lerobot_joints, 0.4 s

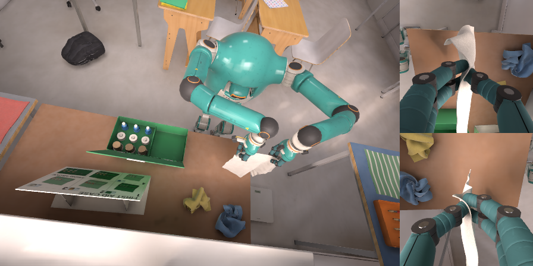R joints 127 40 -74 79 102 -96 -111, 538 -1 303, 5 2 -100, -100 1 -5, 0, tips 0 -4 146, 12 4 147, -12 5 147. L joints 121 62 -72 93 -78 98 60, 536 151 301, 5 0 -100, 100 0 5, 0, tips 0 4 146, 12 -5 149, -12 -4 147. Torso joints 390. Base. Camera 840 -290 1028, -45 12 -89, -11 98 18
{"right_j1.pos": 127.5, "right_j2.pos": 39.6, "right_j3.pos": -73.9, "right_j4.pos": 78.8, "right_j5.pos": 102.2, "right_j6.pos": -96.3, "right_j7.pos": -111.1, "right_grip.pos": 0, "right_thumb_x.pos": 0.0, "right_thumb_y.pos": -3.5, "right_thumb_z.pos": 146.1, "right_index_x.pos": 11.5, "right_index_y.pos": 3.7, "right_index_z.pos": 147.3, "right_middle_x.pos": -11.5, "right_middle_y.pos": 4.9, "right_middle_z.pos": 147.1, "left_j1.pos": 121.3, "left_j2.pos": 61.9, "left_j3.pos": -71.6, "left_j4.pos": 93.4, "left_j5.pos": -77.6, "left_j6.pos": 97.9, "left_j7.pos": 59.9, "left_grip.pos": 0, "left_thumb_x.pos": 0.0, "left_thumb_y.pos": 4.0, "left_thumb_z.pos": 146.5, "left_index_x.pos": 11.5, "left_index_y.pos": -5.0, "left_index_z.pos": 148.7, "left_middle_x.pos": -11.5, "left_middle_y.pos": -4.3, "left_middle_z.pos": 147.3, "t1.pos": 390.3, "forward.pos": 0.0, "left.pos": 0.0, "turn_left.pos": 0.0}

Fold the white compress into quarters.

{"right_j1.pos": 127.5, "right_j2.pos": 39.3, "right_j3.pos": -74.0, "right_j4.pos": 78.2, "right_j5.pos": 102.4, "right_j6.pos": -96.9, "right_j7.pos": -111.4, "right_grip.pos": 0, "right_thumb_x.pos": 0.0, "right_thumb_y.pos": 14.9, "right_thumb_z.pos": 136.0, "right_index_x.pos": 11.5, "right_index_y.pos": -12.1, "right_index_z.pos": 140.0, "right_middle_x.pos": -11.5, "right_middle_y.pos": -8.6, "right_middle_z.pos": 140.3, "left_j1.pos": 120.9, "left_j2.pos": 63.2, "left_j3.pos": -71.5, "left_j4.pos": 93.7, "left_j5.pos": -77.7, "left_j6.pos": 98.1, "left_j7.pos": 59.1, "left_grip.pos": 0, "left_thumb_x.pos": 0.0, "left_thumb_y.pos": -2.9, "left_thumb_z.pos": 143.4, "left_index_x.pos": 11.5, "left_index_y.pos": 3.5, "left_index_z.pos": 144.7, "left_middle_x.pos": -11.5, "left_middle_y.pos": 1.0, "left_middle_z.pos": 145.1, "t1.pos": 390.3, "forward.pos": 0.0, "left.pos": -0.1, "turn_left.pos": 0.0}
